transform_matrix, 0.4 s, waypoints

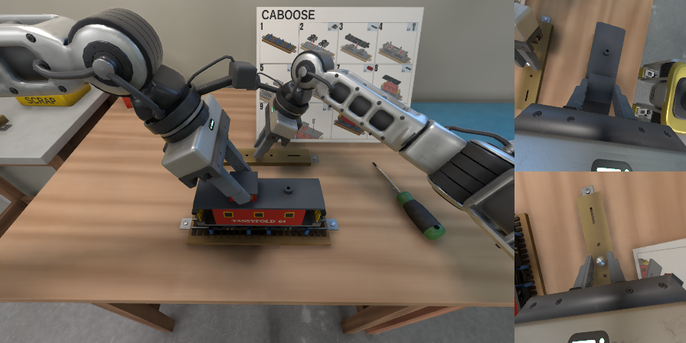R 510 -6 35, 1 44 -90, 100 -1 0, 25. L 329 23 130, -1 -48 -88, -100 1 1, 43. Base. Head 0 48. Camera 117 0 388, 67 0 -74, 0 -100 0
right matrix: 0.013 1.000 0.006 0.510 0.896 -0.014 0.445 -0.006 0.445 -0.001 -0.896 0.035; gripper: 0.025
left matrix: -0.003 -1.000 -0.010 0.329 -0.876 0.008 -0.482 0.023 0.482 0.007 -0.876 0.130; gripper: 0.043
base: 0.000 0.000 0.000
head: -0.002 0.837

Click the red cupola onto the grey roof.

right matrix: 0.018 1.000 0.007 0.511 0.895 -0.019 0.446 -0.007 0.446 -0.001 -0.895 0.035; gripper: 0.020
left matrix: -0.004 -1.000 -0.004 0.329 -0.883 0.005 -0.470 0.023 0.470 0.002 -0.883 0.128; gripper: 0.040
head: -0.009 0.824
